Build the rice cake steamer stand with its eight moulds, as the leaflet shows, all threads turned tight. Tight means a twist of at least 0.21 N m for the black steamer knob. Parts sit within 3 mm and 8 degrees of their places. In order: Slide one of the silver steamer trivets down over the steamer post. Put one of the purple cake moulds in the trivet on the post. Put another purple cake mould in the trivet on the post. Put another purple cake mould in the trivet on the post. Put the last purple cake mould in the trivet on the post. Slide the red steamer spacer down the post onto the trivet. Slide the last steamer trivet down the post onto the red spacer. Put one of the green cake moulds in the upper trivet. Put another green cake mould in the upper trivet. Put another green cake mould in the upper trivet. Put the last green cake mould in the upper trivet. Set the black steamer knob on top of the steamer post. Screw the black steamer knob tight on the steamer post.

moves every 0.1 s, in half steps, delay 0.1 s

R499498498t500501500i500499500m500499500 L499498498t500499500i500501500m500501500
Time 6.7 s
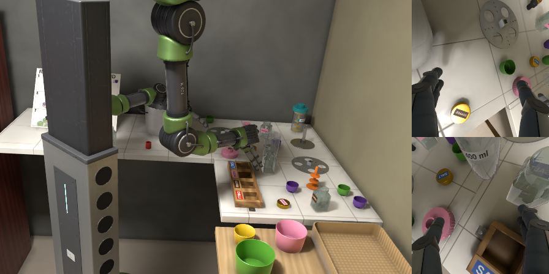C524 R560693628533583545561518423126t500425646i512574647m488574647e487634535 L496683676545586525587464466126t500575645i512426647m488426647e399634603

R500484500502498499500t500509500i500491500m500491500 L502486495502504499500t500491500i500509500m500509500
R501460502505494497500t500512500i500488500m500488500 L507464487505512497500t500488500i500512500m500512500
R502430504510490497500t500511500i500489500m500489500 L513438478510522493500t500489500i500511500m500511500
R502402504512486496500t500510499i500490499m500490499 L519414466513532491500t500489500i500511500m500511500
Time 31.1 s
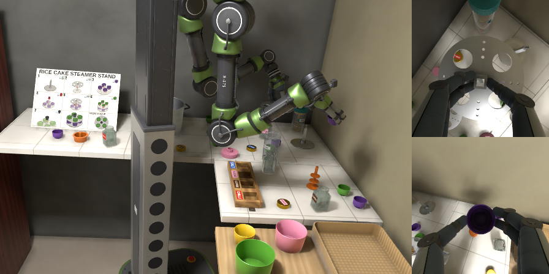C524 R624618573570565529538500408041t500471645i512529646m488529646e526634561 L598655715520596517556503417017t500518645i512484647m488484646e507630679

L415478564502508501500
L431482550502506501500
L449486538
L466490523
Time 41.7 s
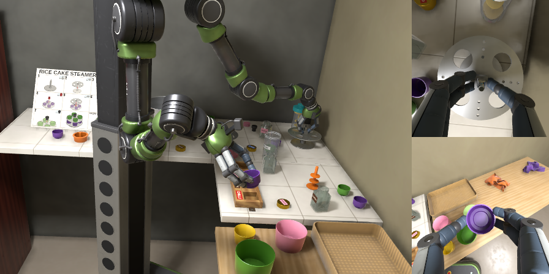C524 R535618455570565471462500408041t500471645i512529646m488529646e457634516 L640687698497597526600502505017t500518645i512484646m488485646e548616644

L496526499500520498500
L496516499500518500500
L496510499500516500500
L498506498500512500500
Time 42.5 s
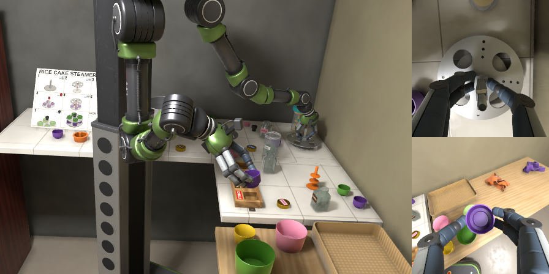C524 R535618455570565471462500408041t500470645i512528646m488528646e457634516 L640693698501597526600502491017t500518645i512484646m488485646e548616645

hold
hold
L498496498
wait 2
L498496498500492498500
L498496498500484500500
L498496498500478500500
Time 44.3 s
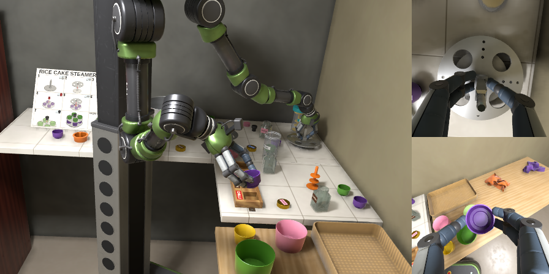C524 R535618455570565471462500408041t500470645i512528646m488528646e457634516 L640693698497597525600502503018t500519645i512484646m488485646e550615645

L498496498t500502500i500497500m500497500
L498484498t500503500i500496500m500496500
L498468498500498500500t500506500i500493500m500493500
L496448499t500505500
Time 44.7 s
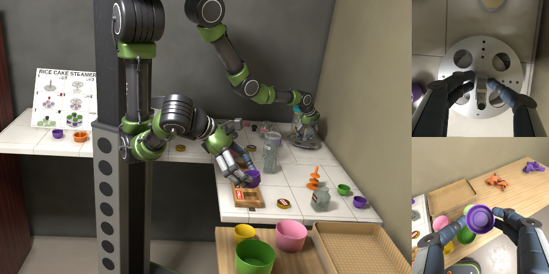C524 R535618455570565471462500408041t500470645i512528646m488528646e457634516 L640692698497597525600502503026t500523645i512480647m488480646e549616645

L496430499t500503500m500495500
L498412498
L498402498i500499500
L498404498i500499500
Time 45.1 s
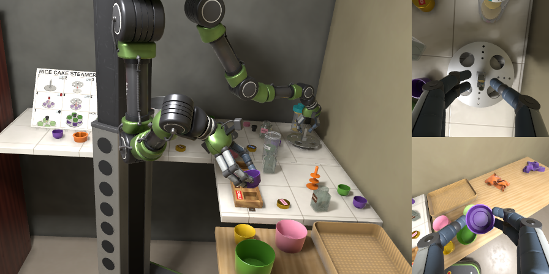C524 R535618455570565471462500408041t500470645i512528646m488528646e457634516 L640679698498597525600502503033t500526645i512476647m488475646e547617644

L496414499
L496440501
hold
L498486500
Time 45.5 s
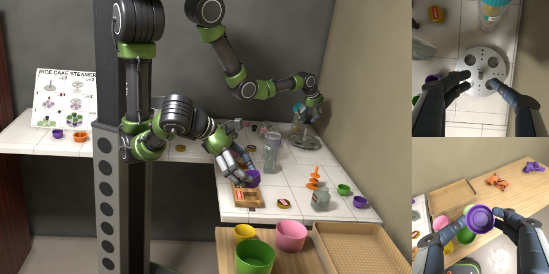C524 R535618455570565471462500408041t500470645i512528646m488528646e457634516 L640669698497597525600502504034t500526645i512475647m488475646e547618643

hold
hold
hold
L501498473502508500500t500509500i500491500m500491500
L505498446504516499500t500513500i500487500m500487500
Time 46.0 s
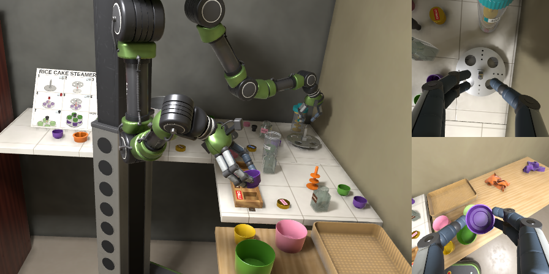C524 R535618455570565471462500408041t500470645i512528646m488528646e457634516 L640668698497597525600502504034t500526645i512475647m488475646e547618643

L510500408506524499500
L515502383508530498500
L518504356510538498500
L522502338510542498500
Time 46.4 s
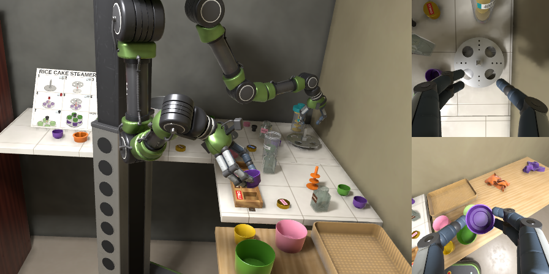C524 R535618455570565471462500408041t500470645i512528646m488528646e457634516 L643669684501596529600501491058t500538645i512463647m488463646e544621636

L522502326510546498500
L523504322510546498500
L523506320511548496500
L525504320511548494500
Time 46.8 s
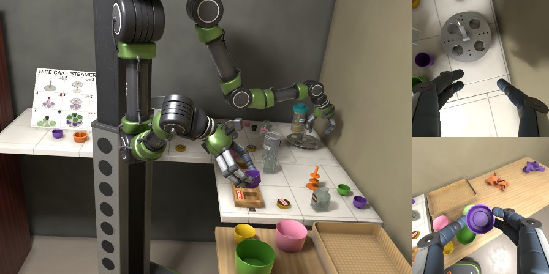C524 R535618455570565471462500408041t500470645i512528646m488528646e457634516 L647670657510594533594502467059t500539645i512462647m488463646e540625626

L525504320509548494500
L525504320509548494500
L525504320509550494500
L523506320509550492500
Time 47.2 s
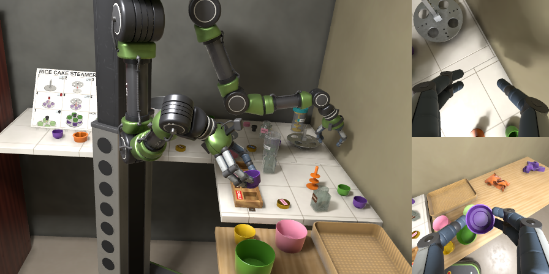C524 R535618455570565471462500408041t500470645i512528646m488528646e457634516 L652670628522591535582502443059t500539645i512462647m488463646e539625618

L525504320507550493500
L525504320506548491500
L525504320506548491500
L523506322506548489500
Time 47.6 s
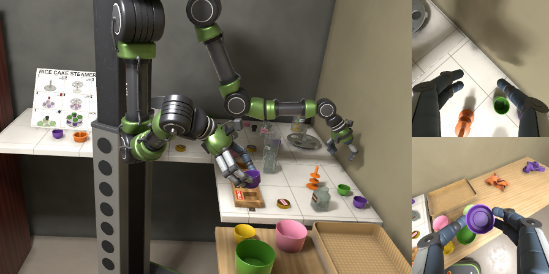C524 R535618455570565471462500408041t500470645i512528646m488528646e457634516 L656671600534588532564502423059t500539645i512462647m488463646e541624611

L522504328504548489500
L522504338504544491500
L518510358502540491500
L515518383503532493500
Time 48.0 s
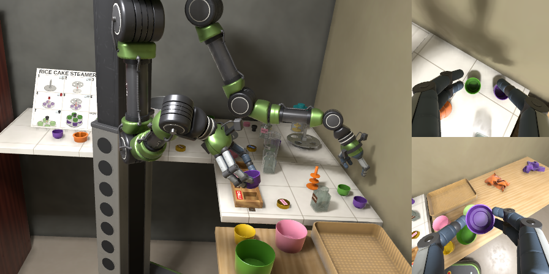C524 R535618455570565471462500408041t500470645i512528646m488528646e457634516 L661672572546585524543503410059t500539645i512462647m488463646e546620602

L509532423501522494500
Rt500511498i500493499m500494499 L504538458499512496500
L499532484
hold
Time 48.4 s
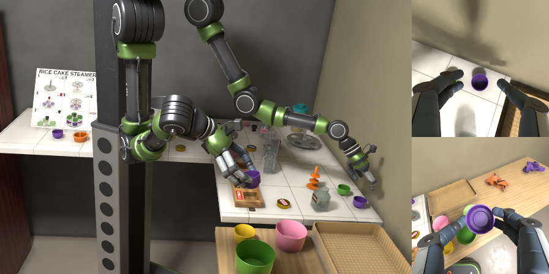C524 R535618455570565471462500408041t500470645i512529646m488528646e457634516 L662677560551584520532502405059t500539645i512462647m488463646e549617599

L498506500
hold
hold
hold
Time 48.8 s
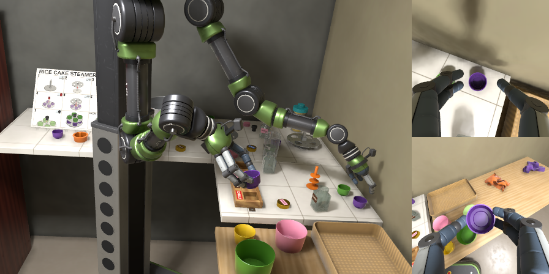C524 R535618455570565471462500408041t500471645i512529647m488529646e457634516 L663679559551584519532502405059t500539645i512462647m488463646e549617598

hold
L498498502
L499498504
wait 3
L499522506
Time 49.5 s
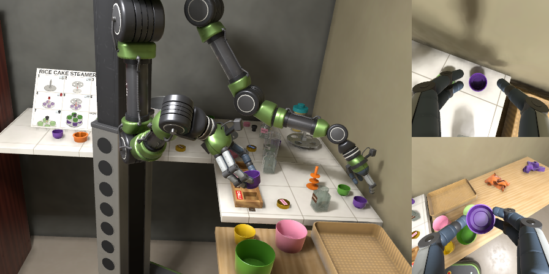C524 R535618455570565471462500408041t500471645i512529647m488529646e457634516 L663679559551584519532502405059t500539645i512462647m488463646e549617599

L500546508
L500572510500500502500
L500580508
L499576506
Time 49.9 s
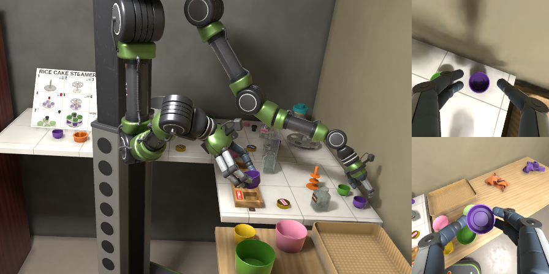C524 R535618455570565471462500408041t500471645i512529647m488529646e457634516 L663688560551584519532502405059t500539645i512462647m488463646e552615598

L497562505
L498538502
hold
hold
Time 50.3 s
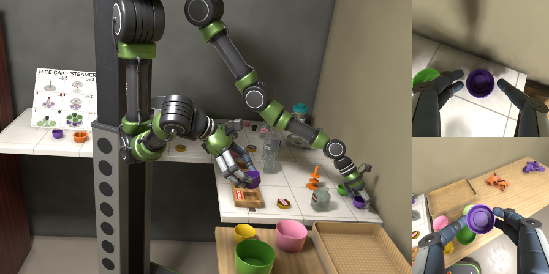C524 R535618455570565471462500408041t500471645i512529647m488529646e457634516 L663696561551584519532502405059t500539645i512462647m488463646e557611596

hold
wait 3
L496498501t500496500i500504500m500504500
L494496499t500489500i500511500m500511500
Lt500496500i500503500m500503500
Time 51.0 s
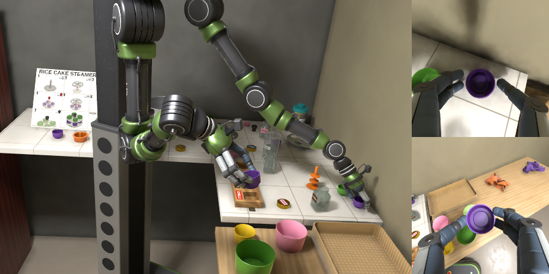C524 R535618455570565471462500408041t500471645i512529647m488529646e457634516 L663697561551584519532502405053t500535645i512466647m488466646e557611596

Lt500498500i500502500m500502500
L496498501t500499500i500501500m500501500
Lt500494499i500505499m500505499
Lt500490498i500508499m500508499
L498494500t500499500i500501500m500501500
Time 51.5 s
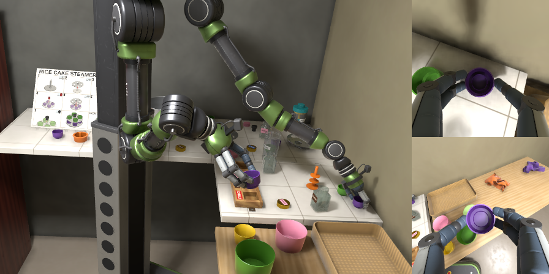C524 R535618455570565471462500408041t500471645i512529647m488529646e457634516 L663697560551584519532502405044t500531645i512469646m488470646e557611596

L498474500t500497500i500503500m500502500
L494448501500504500500t500493499i500506499m500506499
L485416499500512500500t500489497i500508498m500508498
L474392495500524500500i500508498
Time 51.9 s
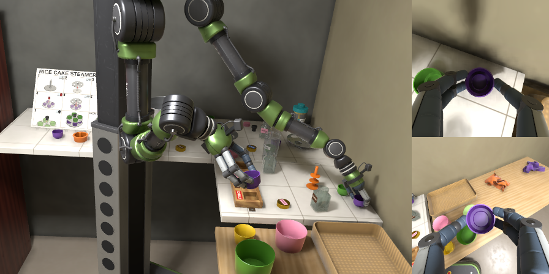C524 R535618455570565471462500408041t500471645i512529647m488529646e457634516 L663692560551584518531502405043t500530645i512470647m488470646e553615598

L461370489500538500500t500489497i500509498m500509498
L452354485500550500500
L447350482500556500500t500490498
L447352482500556498500
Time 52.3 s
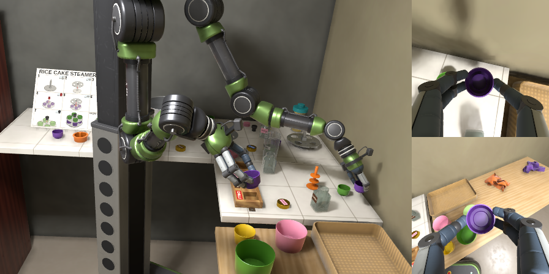C524 R535618455570565471462500408041t500471645i512529647m488529646e457634516 L657672558553584508511502401041t500529645i512470646m488471646e544621603

L452368483500552500500
L458388486500544500500
L467410486500536500500
L476432491498528500500
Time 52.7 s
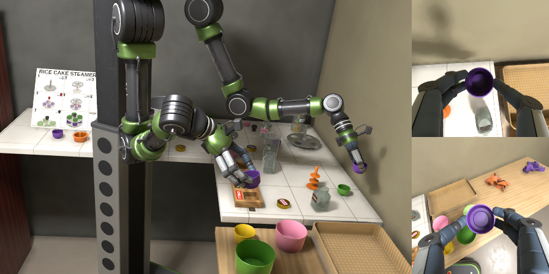C524 R535618455570565471462500408041t500471645i512529647m488529646e457634516 L650652555554584493484502401041t500529645i512470646m488471646e543622604

L485456495
hold
hold
hold
